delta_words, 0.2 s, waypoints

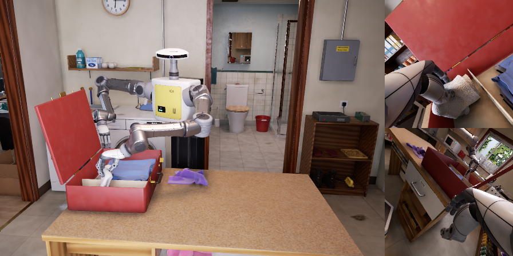R -554 656 1888, 5 99 -13, 37 -14 -92, 44, tips 14 21 134, 25 81 135, 6 81 135, -12 81 132. L -395 579 1299, -30 95 2, 95 30 -4, 1, tips 18 -44 133, 25 -62 136, 7 -62 136, -12 -54 131. Base. Camera 729, 0 27 96, 100 -1 0

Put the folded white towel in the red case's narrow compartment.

R right 0 close 1t500500500m500500500r500500500 L right 20 down 20 tipnear 1 tipright 3 close 1t505461478i495527487m499514494r500500500 B500499500
